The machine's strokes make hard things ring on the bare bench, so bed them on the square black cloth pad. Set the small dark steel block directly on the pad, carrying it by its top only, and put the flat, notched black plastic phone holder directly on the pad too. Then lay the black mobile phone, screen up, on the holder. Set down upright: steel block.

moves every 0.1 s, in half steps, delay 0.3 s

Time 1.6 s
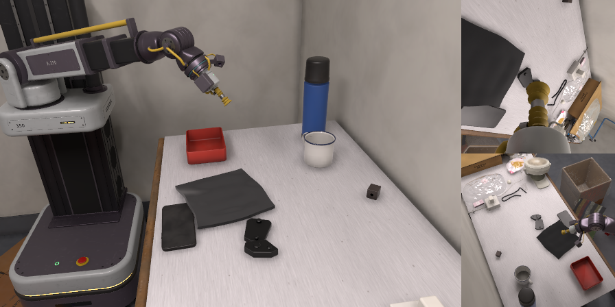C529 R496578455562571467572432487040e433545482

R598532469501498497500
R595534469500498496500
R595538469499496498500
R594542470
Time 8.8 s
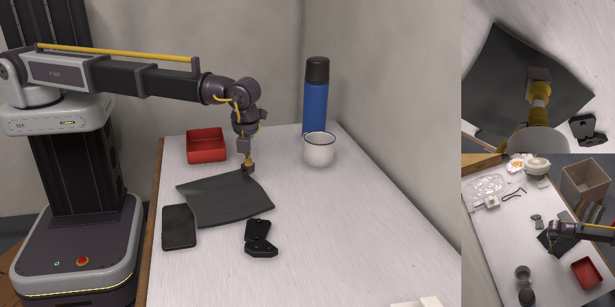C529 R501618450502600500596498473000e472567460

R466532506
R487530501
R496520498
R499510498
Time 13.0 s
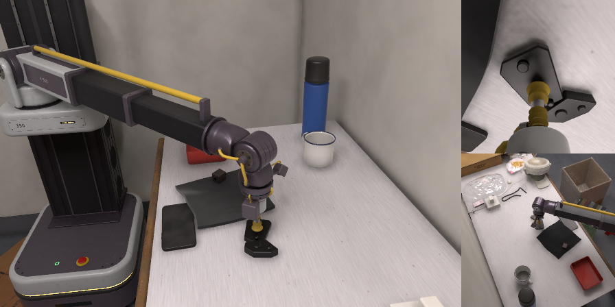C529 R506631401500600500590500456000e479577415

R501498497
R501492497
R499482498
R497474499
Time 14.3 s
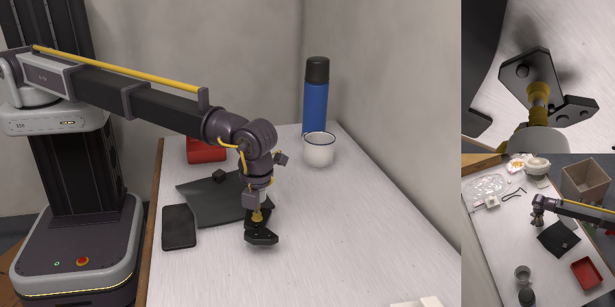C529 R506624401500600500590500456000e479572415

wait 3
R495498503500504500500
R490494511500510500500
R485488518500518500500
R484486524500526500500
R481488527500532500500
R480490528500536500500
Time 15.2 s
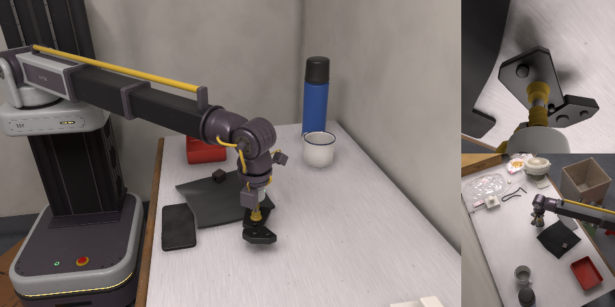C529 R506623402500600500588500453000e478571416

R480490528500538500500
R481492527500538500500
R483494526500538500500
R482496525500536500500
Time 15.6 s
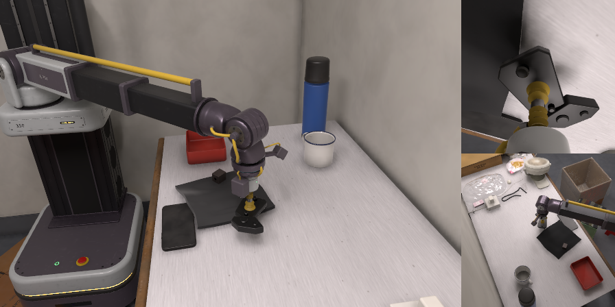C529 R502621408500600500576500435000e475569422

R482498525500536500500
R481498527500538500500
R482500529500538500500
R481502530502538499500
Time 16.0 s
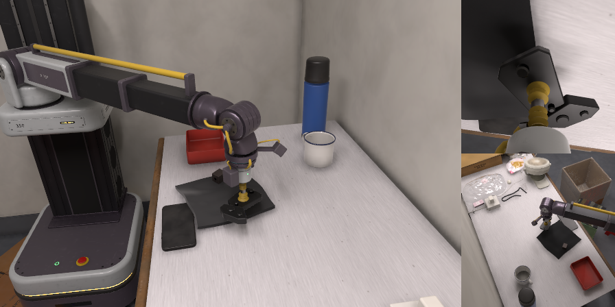C529 R499619414500600500555500417000e471568428

R481506530502538499500
R479512531500536500500
R480524528500532500500
R482534525500528500500
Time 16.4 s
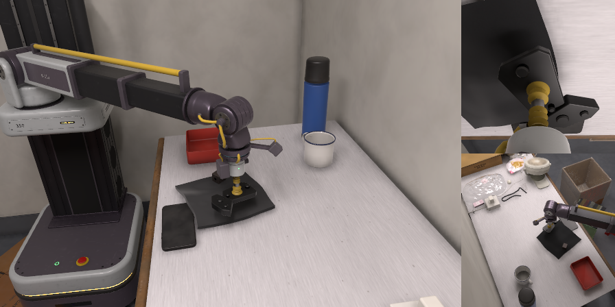C529 R496619420500600500530500405000e467568434

R487540517500516500500
R492540510500506500500
R497530502
R499522498
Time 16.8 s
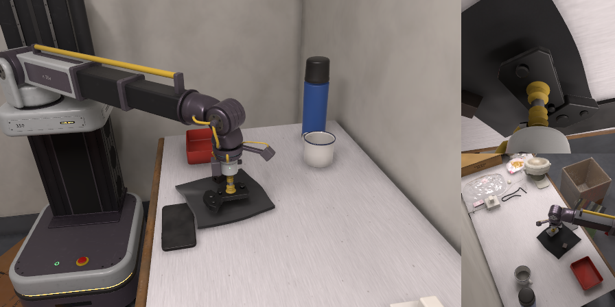C529 R492623426500600500507500400000e464571440

hold
hold
hold
R496504498502500499530
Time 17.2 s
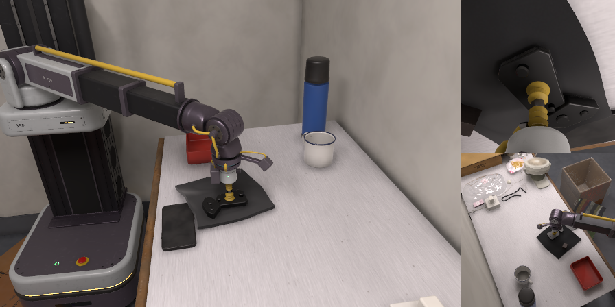C529 R491630428500600500504500400000e463577441

hold
hold
R499502498
hold
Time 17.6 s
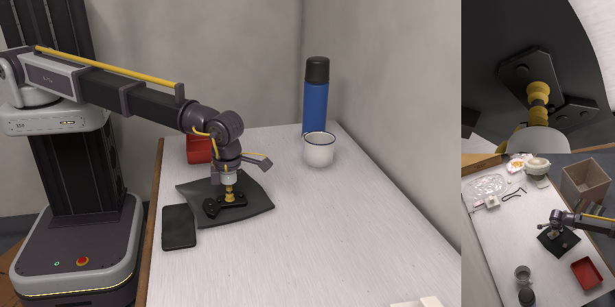C529 R491630428500600500504500400000e463578441

R496500498500500500500
R496500498
R499490498
R496476498
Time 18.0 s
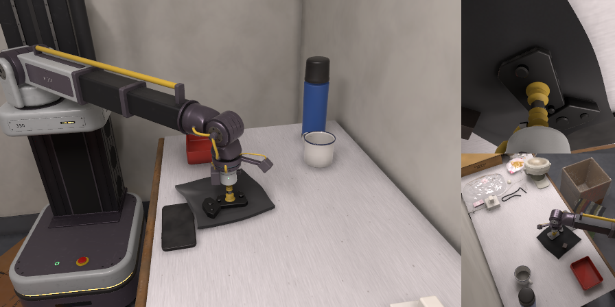C529 R491630428500600500504500400040e463578441

R489456493500502500500
R475444485500504500500
R448448468500508500500
R423466453500512500500
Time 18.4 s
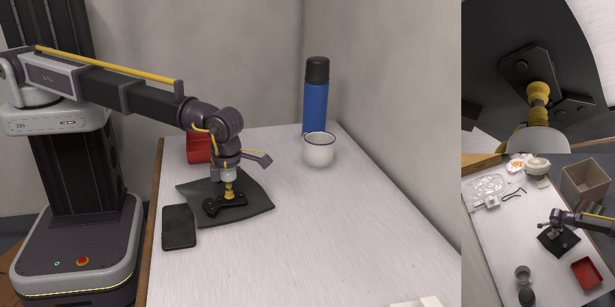C529 R491627428500600500504500400040e463575441

R407490446502514499500
R407510446502514499500
R416528450500512500500
R433536458500510500500
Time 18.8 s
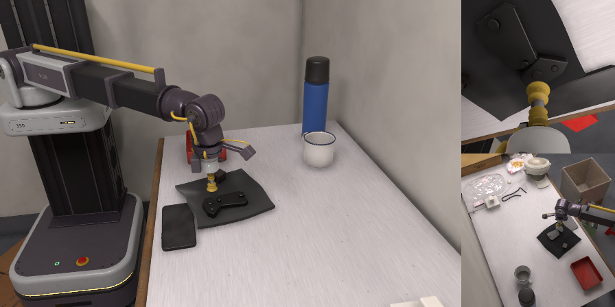C529 R479618421500600500497500400040e454567437

R453536472500508500500
R471530482500506500500
R486516492
R492506495
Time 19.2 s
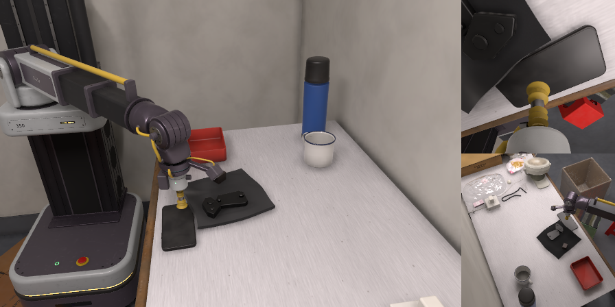C529 R463623411501600500489500401040e438571428

hold
hold
hold
R497512499500500500460
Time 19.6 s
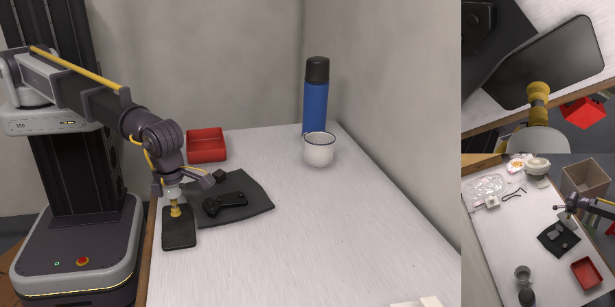C529 R461626410500600500487500401040e435574427

R498524501
R498532501
R497532499
R497524499
R497518499
hold
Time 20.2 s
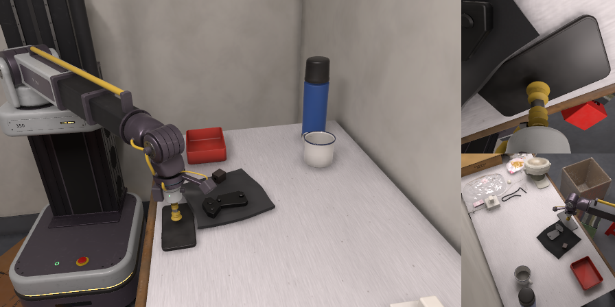C529 R461630410500600500487500401000e435578427

R496504498
R492500495
R486496492
R475490489
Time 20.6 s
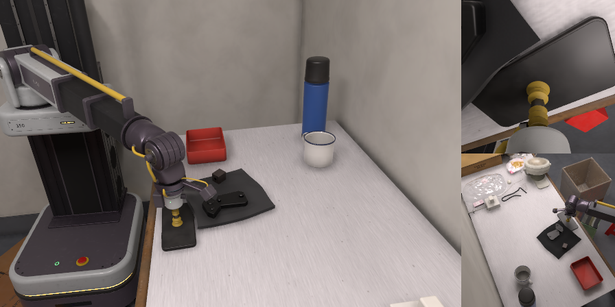C529 R460633411500600500487500401000e435581427

R467486487
R472478489
R480466491
R489464493
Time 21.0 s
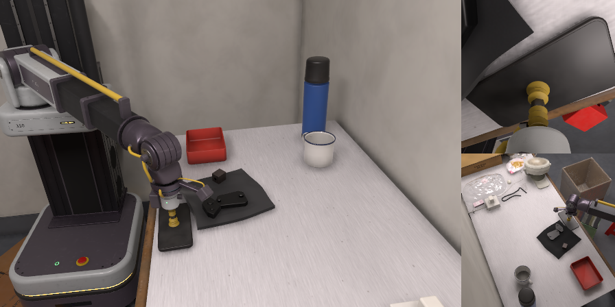C529 R458632409500600500487500401000e433580426

R493472497
R496486498
hold
hold
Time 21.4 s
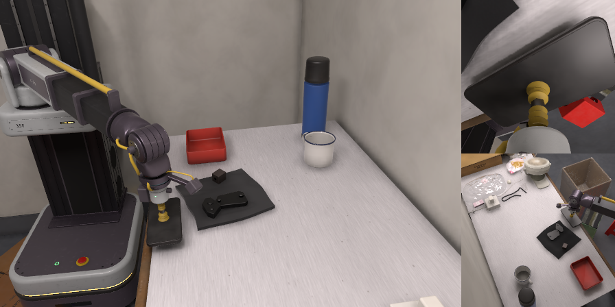C529 R454626408500600500487500401000e429575425

hold
R507496503500504500500
R513490506500510500500
R521486511501518502500
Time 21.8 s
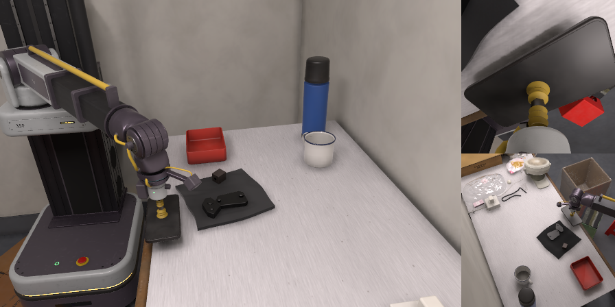C529 R453624408500600500487500401000e428573425

R526484512501526502500
R532486514498532501500
R534488517498536501500
R533490516498536501500
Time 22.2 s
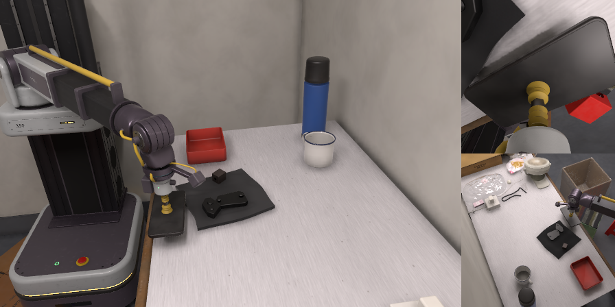C529 R457622410499600500477500403000e431572426

R533492516500536500500
R530494515500536500500
R530494515498538501500
R532496514498538501500
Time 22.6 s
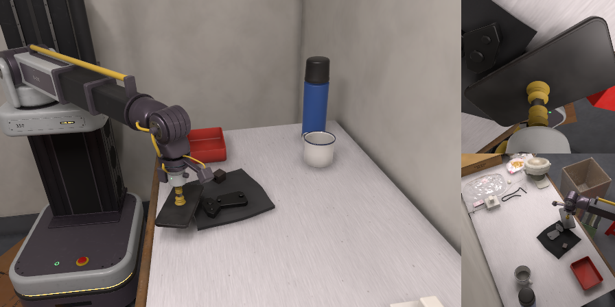C529 R464619413498600499453498412000e438569429

R533498516497538499500
R533498516499538498500
R533500516500538500500
R534502517498536501500
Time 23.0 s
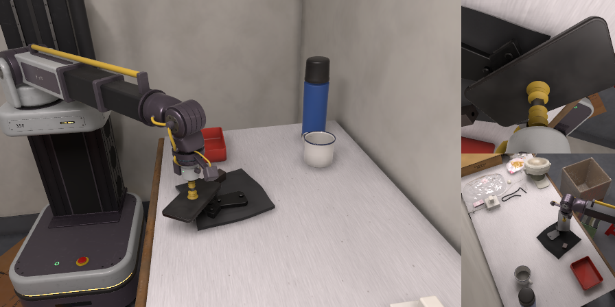C529 R471619417497600499431497428000e445568432

R536506518498536501500
R540512520497532499500
R542522519499526498500
R530530515500516500500
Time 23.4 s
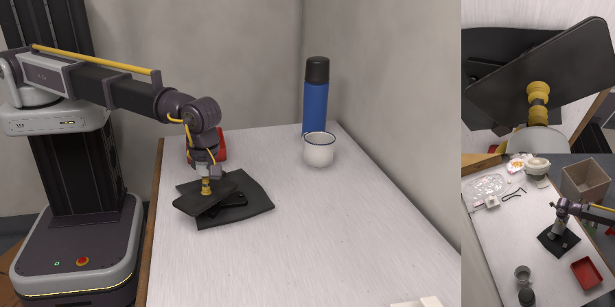C529 R479619420497600498414496449000e452568435

R517534509
R507528503500500500500
R502520499
R498510497
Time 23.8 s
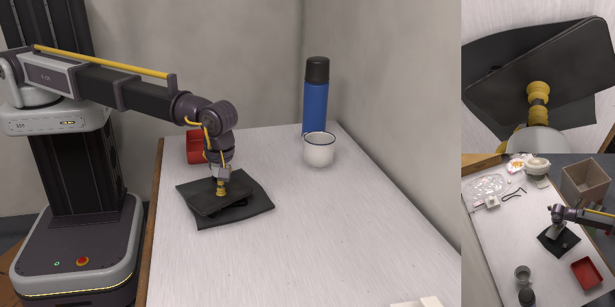C529 R487624424496600498407496464000e460571439

hold
hold
R497504499500500500530
hold
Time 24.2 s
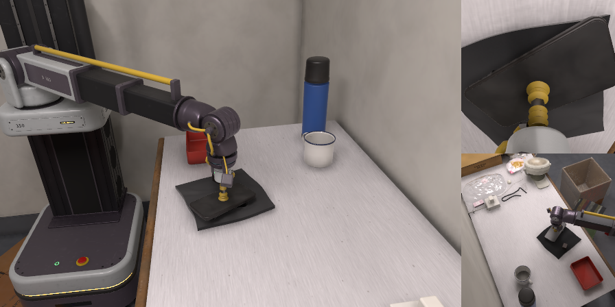C529 R487627425496600497407496463000e461575439

hold
R498504497
hold
hold
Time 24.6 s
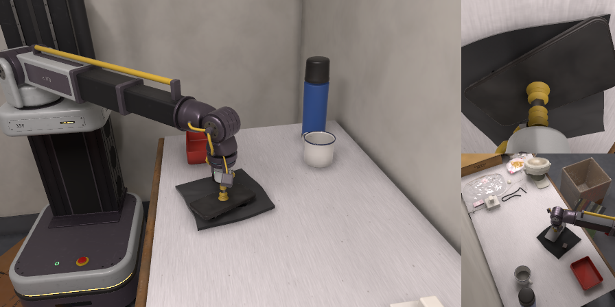C529 R487627425496600497407495463040e461575440

R496496498
R496486498
R497472499498500497500
R497460499494500490500
R494454501489500481500
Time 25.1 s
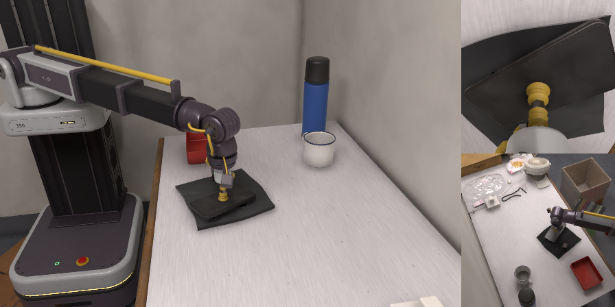C529 R487627425496600497407495463040e461575439

R490452503485498474500
R487454505482498469500
R485458506479500468500
R485462509480500470500
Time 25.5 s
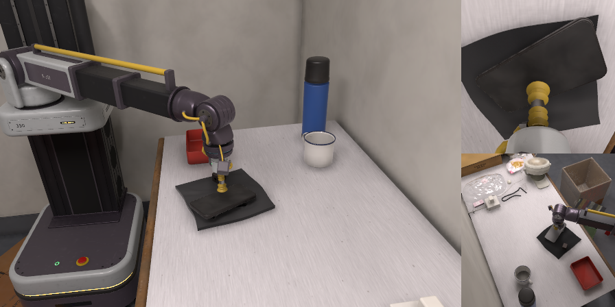C529 R487619425503600493407500463040e457568442

R483462510480500470500
R481464511481498467500
R478464513481498467500
R478466513481500472500
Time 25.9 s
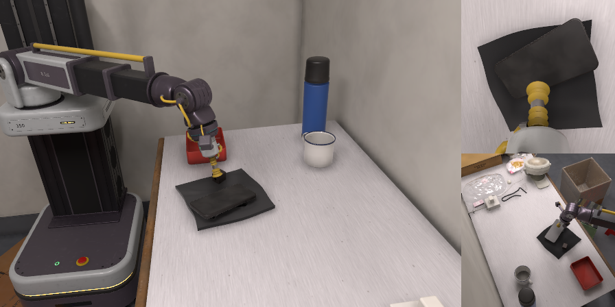C529 R485610427524595479409515462040e444563450

R477468512483500475500
R478474511488500479500
R482480509491500485500
R489488504495500491500
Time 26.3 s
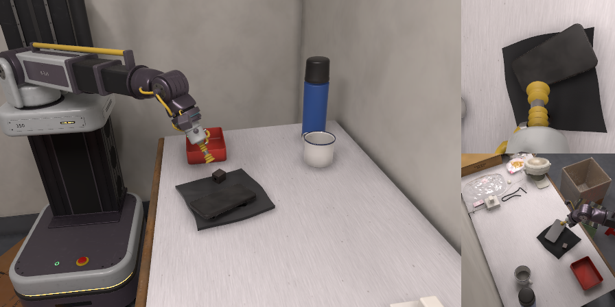C529 R481602430544583466414529458040e431561460

R494494501
hold
hold
R498502497
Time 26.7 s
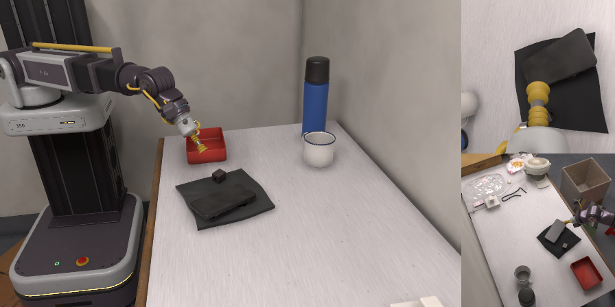C529 R477598432553575460418535455040e423561465

hold
hold
hold
hold
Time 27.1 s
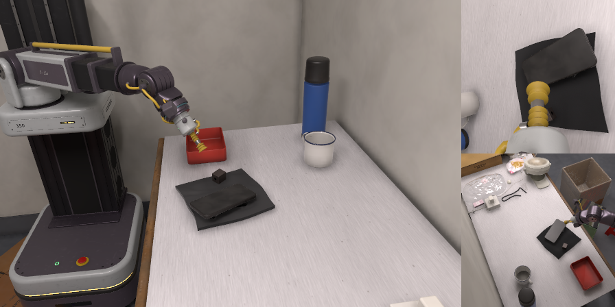C529 R477597432553575460418535455040e423561465

hold
hold
hold
hold
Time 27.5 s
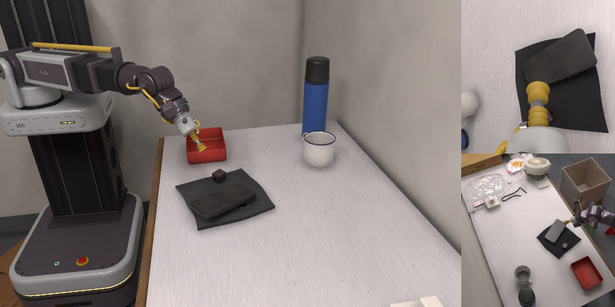C529 R477597432553575460418535455040e423561465

done
